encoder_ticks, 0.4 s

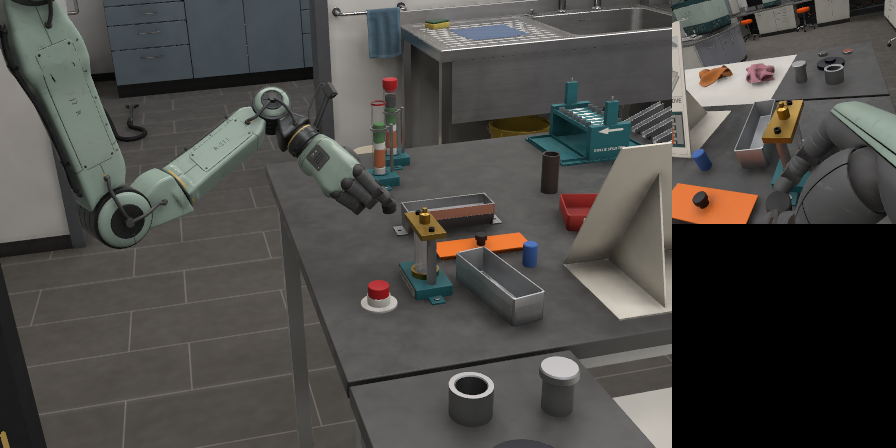R joints -1 4 109 -53 -92 124, 578 -182 111, 65 -33 -68, -48 -88 -3, 7, tips 19 36 148, 21 73 150, 8 53 82, -14 49 73. Torso joints 745. Base. Camera -282 -1165 647, 55 73 -41, 78 -62 -5
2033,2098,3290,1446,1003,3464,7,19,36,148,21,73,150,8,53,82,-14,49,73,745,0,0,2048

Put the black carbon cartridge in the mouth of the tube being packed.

1891,2058,3408,1376,894,3520,0,25,77,130,29,33,129,8,53,77,-14,51,68,745,0,0,2048
